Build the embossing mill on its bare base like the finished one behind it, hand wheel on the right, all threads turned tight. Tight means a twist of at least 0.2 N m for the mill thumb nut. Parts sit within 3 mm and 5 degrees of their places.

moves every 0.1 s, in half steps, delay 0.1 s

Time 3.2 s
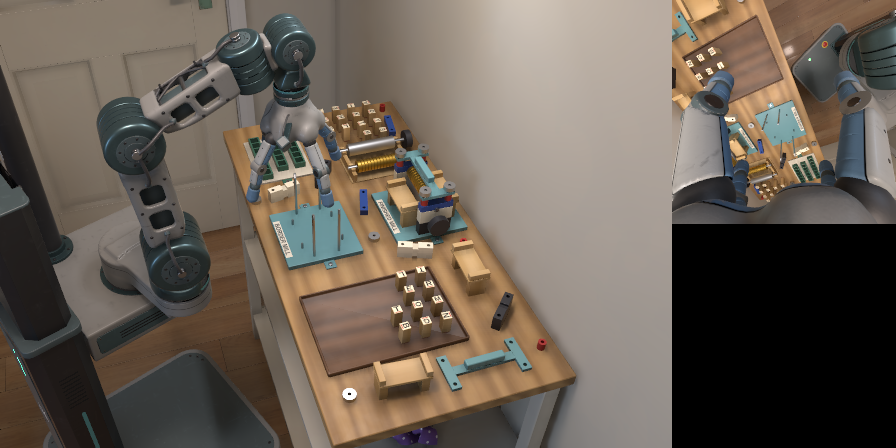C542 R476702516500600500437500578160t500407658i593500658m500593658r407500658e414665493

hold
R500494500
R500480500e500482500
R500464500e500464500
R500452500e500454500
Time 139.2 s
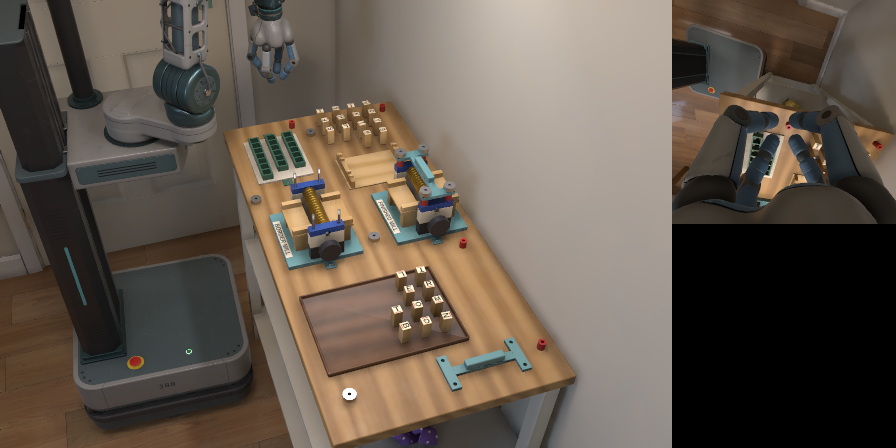C542 R456747674500600500597500475026t500477657i523500657m500522657r477500658e417649622

R542574454501520498500
R533558466501516498500
R524542473501512498500
R516528483501508498500
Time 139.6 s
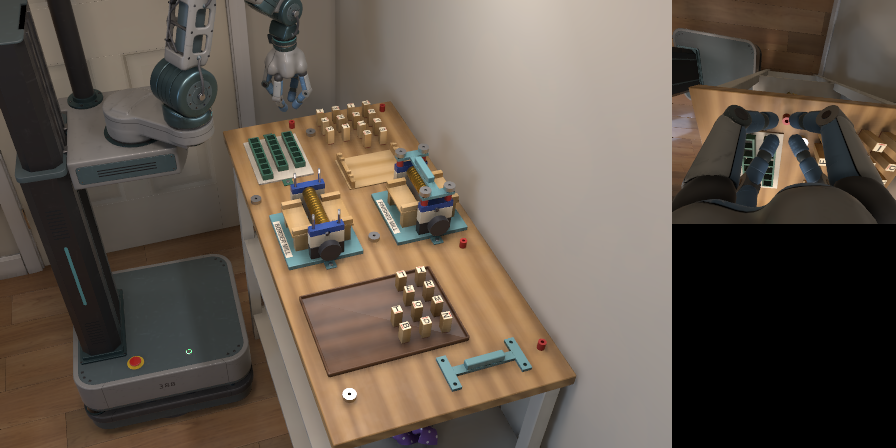C542 R464760665499600500593500463026t500477657i523500657m500522657r477500658e424652624

R512518487
R507508494500502500500
hold
hold
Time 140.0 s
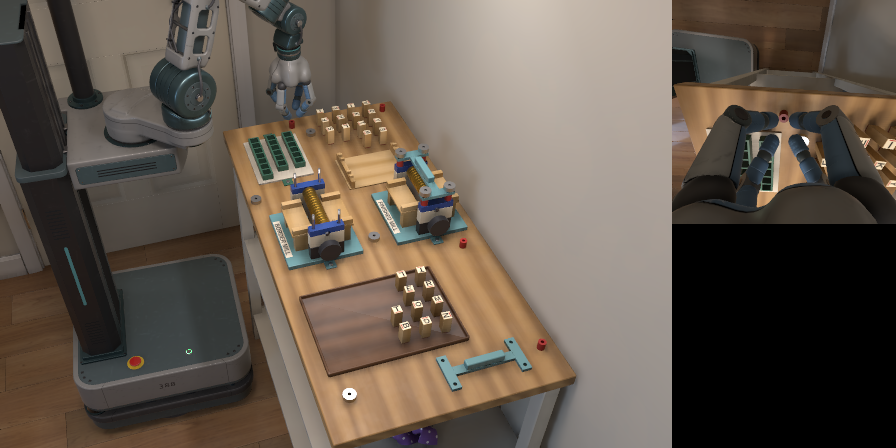C542 R466765663500600500591500459026t500477657i523500657m500522657r477500658e426653625

hold
hold
R497518501
R497536503
R499542504
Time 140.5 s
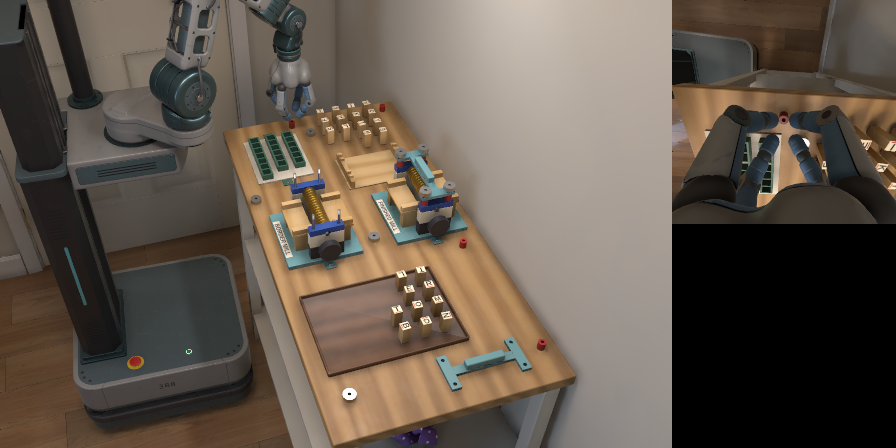C542 R466766663500600500591500459026t500477657i523500657m500522657r477500658e427653626

R499536502t500504500i495500500m500495500r506500500
R498526499
R501516498t500504500m500495500r506500500
R501508498t500504500i495500500m500495500r504500499
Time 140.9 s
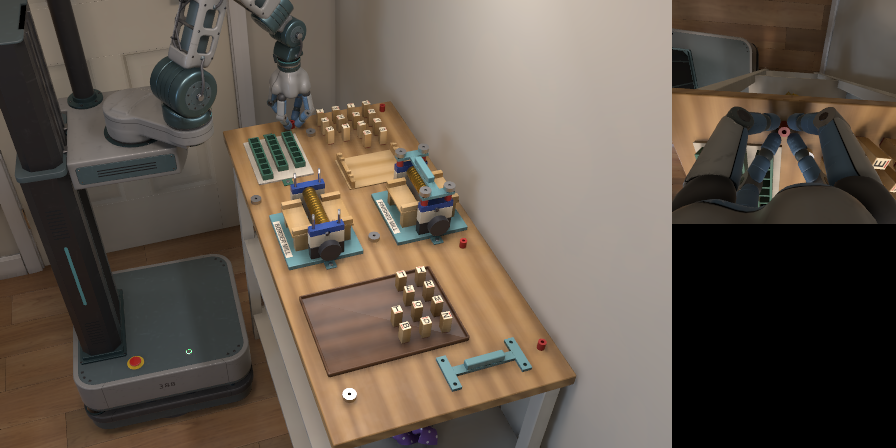C542 R466774663500600500591500459019t500480657i519500657m500519657r482500658e431655630

Rt500504500
R500500500t500501500i497500499m500497499r504500499
Rt500506497i490500494m500489494r512500494
Rt500511493i482500489m500481489r520500489
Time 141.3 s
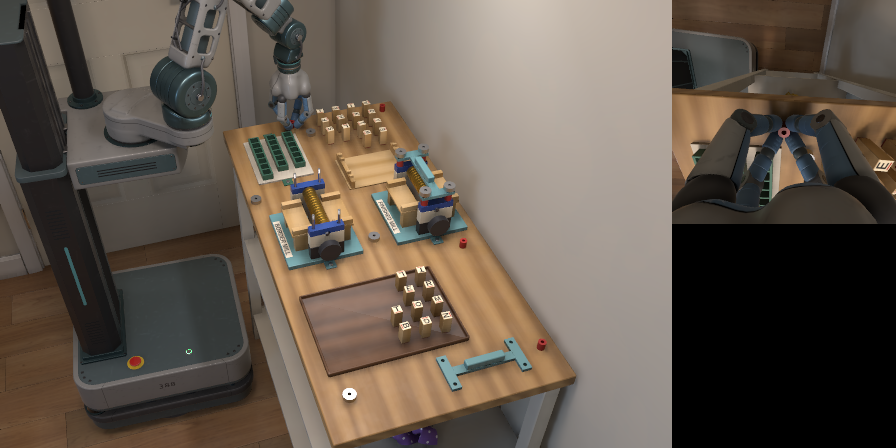C542 R466775663500600500591500459013t500483657i516500658m500515657r485500657e431655630

R501486498t500512493i481500489m500481489r520500488
R500462496i480500488m500481488r521500487
R507446471t500511494m500480488r522500487
R519444430i480500488
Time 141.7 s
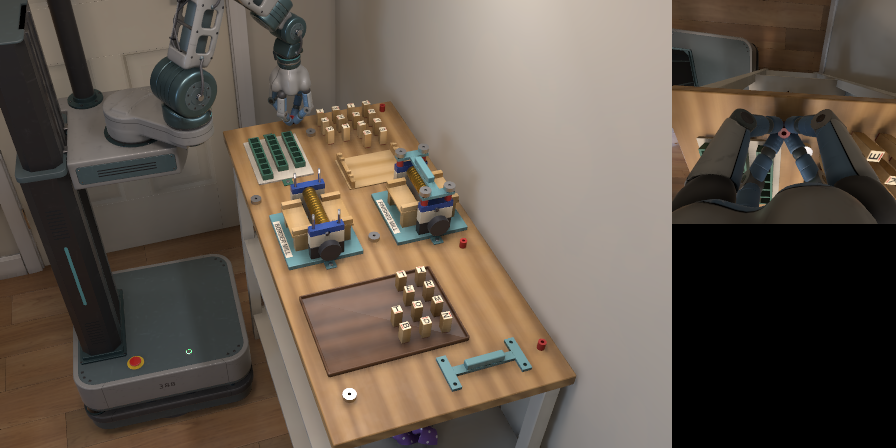C542 R466770662500600500591500459009t500485656i515500656m500513656r486500656e429654628

R528448397
R532452383
R532454382
R532456382
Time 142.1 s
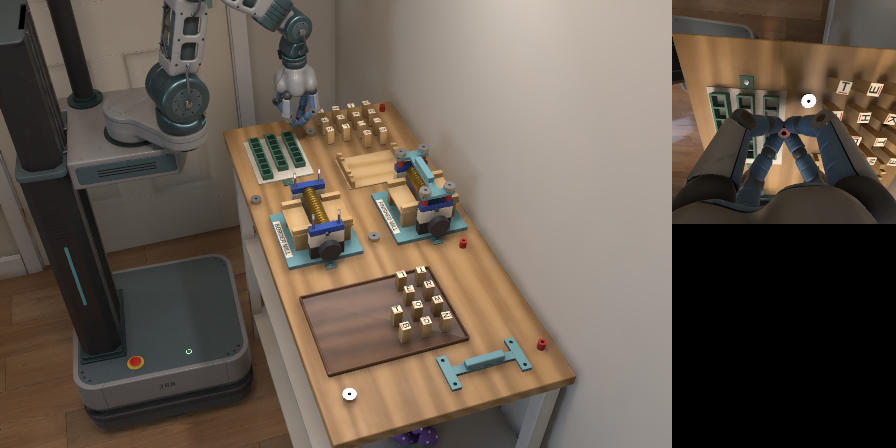C542 R471759641500600501591500459009t500485656i515500656m500513656r487500656e422651614

R532456382e475500445
R532454382
R532454382
R533456384
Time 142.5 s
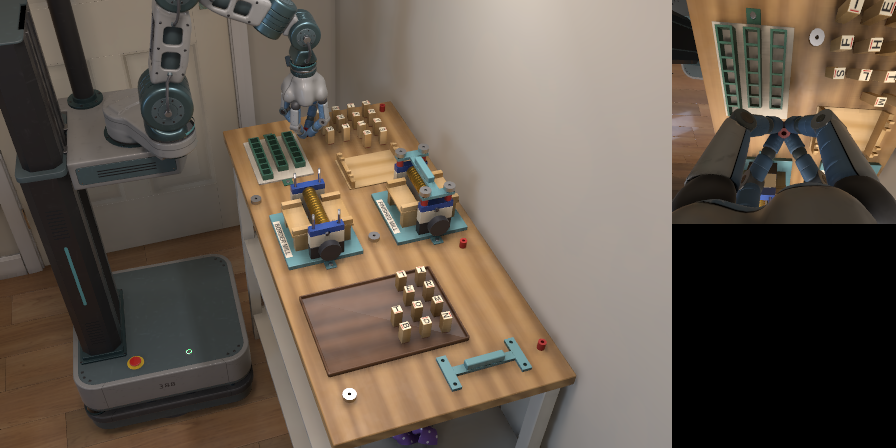C542 R478749616500600501591500459009t500485656i515500656m500513656r487500656e416650603

R533456384
R532456382
R533462380
R534476378
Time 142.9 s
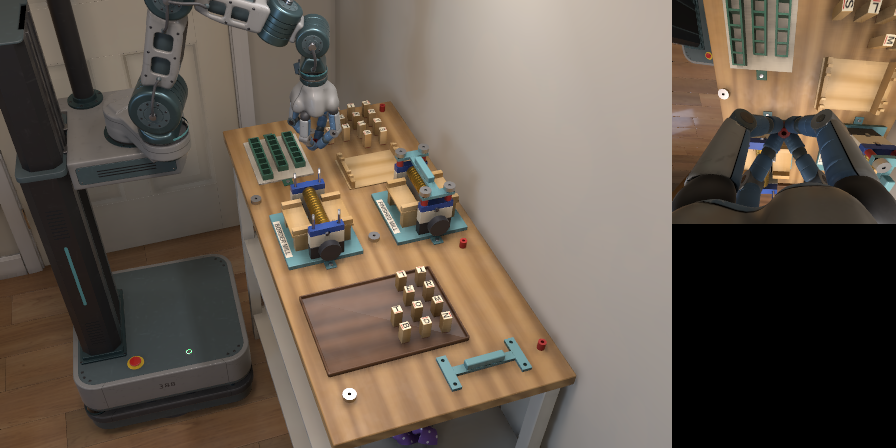C542 R484740592500600501591501459009t500485656i515500656m500513656r487500656e416651596

R535488376
R535494374
R535496376e540530447
R532498382
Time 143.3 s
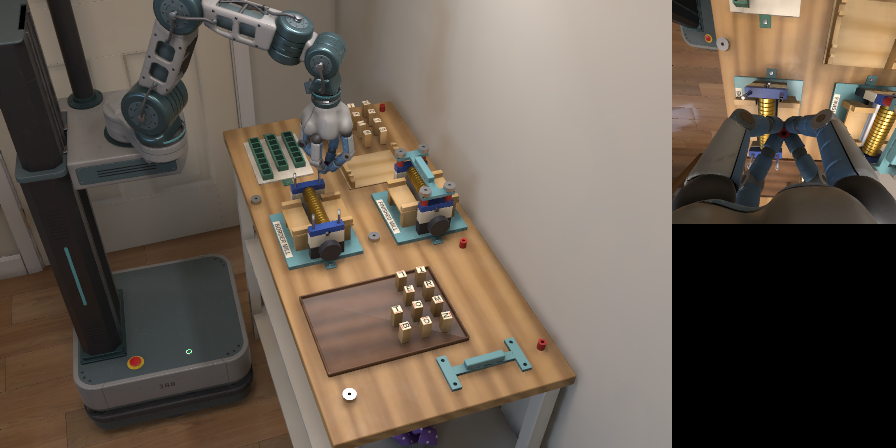C542 R490737566499600501591501459009t500485656i515500656m500513656r487500656e423654587

R528500397
R524500419
R517500447
R510500465
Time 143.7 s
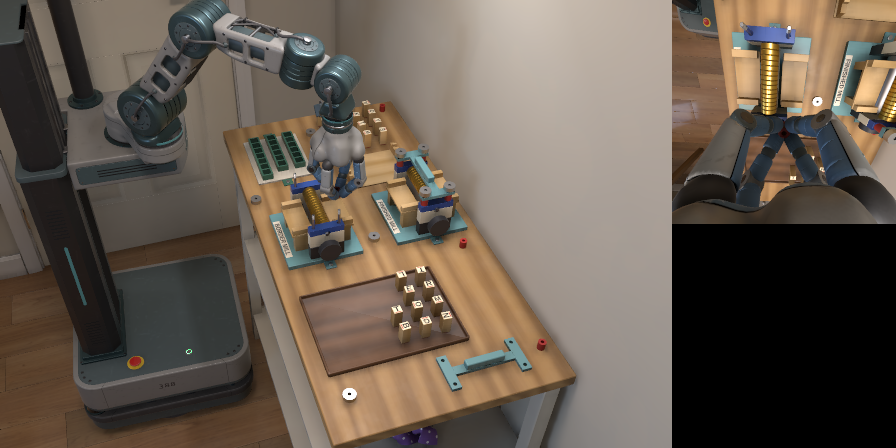C542 R495737546499600501591501459009t500485656i515500656m500513656r487500656e431661577

R506500481
hold
R503500499498500499500
hold
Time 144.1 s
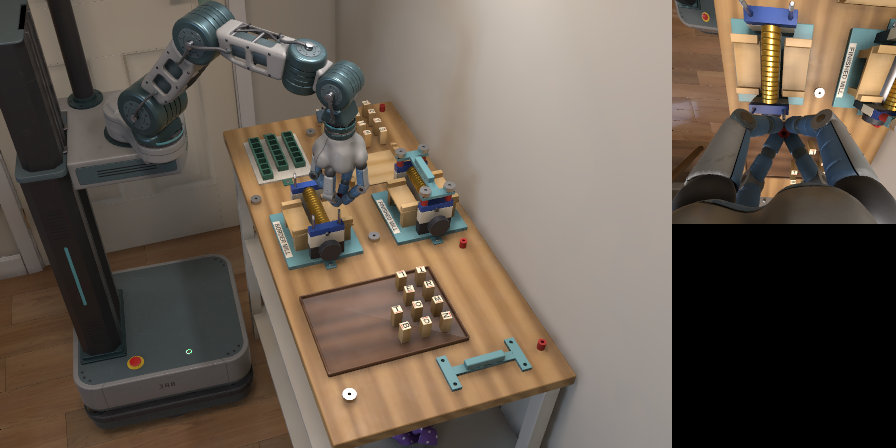C542 R496737542500600500591500459009t500485656i515500656m500513656r487500656e433663575

R499500502
hold
hold
hold
R500514500
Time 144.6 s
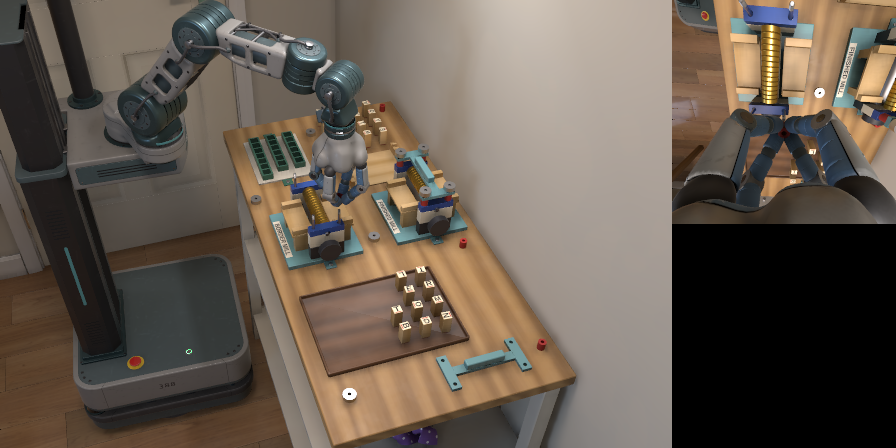C542 R496737542500600500591500459009t500485656i515500656m500513656r487500656e433663575

R500528500498500499500r522500486
R500530500
R499522502
R498520499
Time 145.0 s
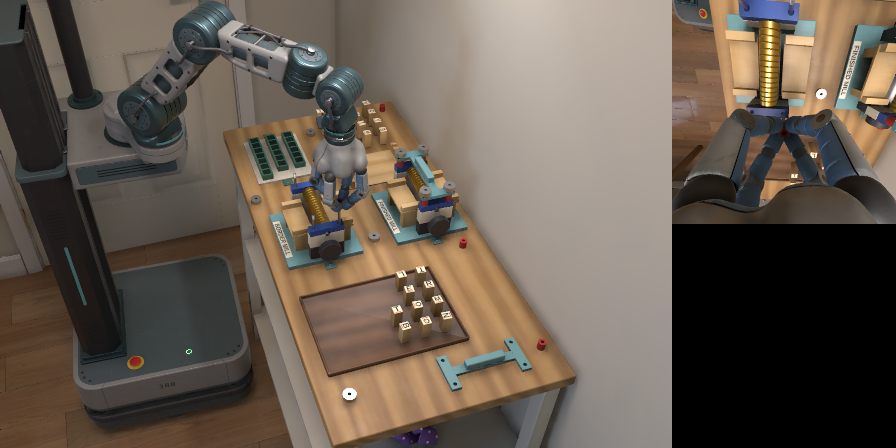C542 R496741542500600499591500459009t500485656i515500656m500513656r487500656e433664575

R498524499
R500532500
R499536502t500508495i485500491m501485491r517500490
R500530500t500503498i495500497m500495497r506500497
